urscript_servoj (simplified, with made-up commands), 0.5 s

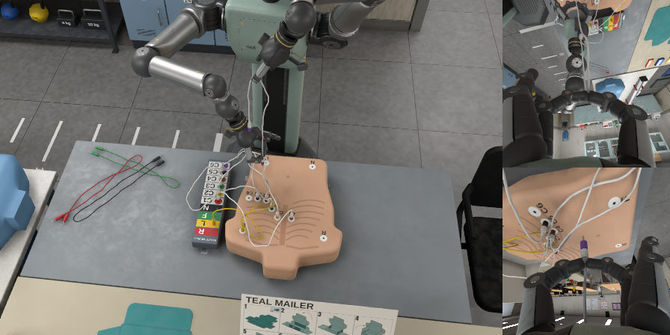R joints 94 24 -85 102 -63 4 1, 526 84 205, 10 53 -84, -98 17 -1, 1, tips 0 -11 130, 23 88 141, 0 7 132, -23 90 139. L joints 155 22 -122 76 -64 71 -28, 523 66 572, 8 -47 -88, 98 -11 15, 0, tips 0 10 130, 23 -78 145, 0 -4 132, -23 -78 145. Torso joints 680. Base. Camera 1546 329 1571, -57 -16 -81, -25 97 -2
right: servoj([1.6330, 0.4151, -1.4841, 1.7843, -1.0970, 0.0700, 0.0103])
right: rq_move(254)
right: set_thumb([0.000, -0.011, 0.130])
right: set_index([0.023, 0.088, 0.141])
right: set_middle([0.000, 0.007, 0.132])
right: set_ring([-0.023, 0.090, 0.139])
left: servoj([2.6979, 0.3759, -2.1216, 1.3243, -1.1098, 1.2319, -0.4857])
left: rq_move(255)
left: set_thumb([0.000, 0.010, 0.130])
left: set_index([0.023, -0.078, 0.145])
left: set_middle([0.000, -0.004, 0.132])
left: set_ring([-0.023, -0.078, 0.145])
set_torso([0.680])
set_base([0.000, 0.000, 0.0000])

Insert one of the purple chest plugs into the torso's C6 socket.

right: servoj([1.6378, 0.3721, -1.5326, 1.5262, -1.0891, 0.1964, -0.2094])
right: rq_move(255)
right: set_thumb([0.000, -0.004, 0.125])
right: set_index([0.023, 0.089, 0.140])
right: set_middle([0.000, -0.004, 0.124])
right: set_ring([-0.023, 0.083, 0.142])
left: servoj([2.6545, 0.4338, -2.0606, 1.4087, -1.0992, 1.1444, -0.4418])
left: set_thumb([0.000, 0.003, 0.125])
left: set_middle([0.000, 0.007, 0.124])
set_torso([0.684])
set_base([0.000, 0.000, 0.0003])
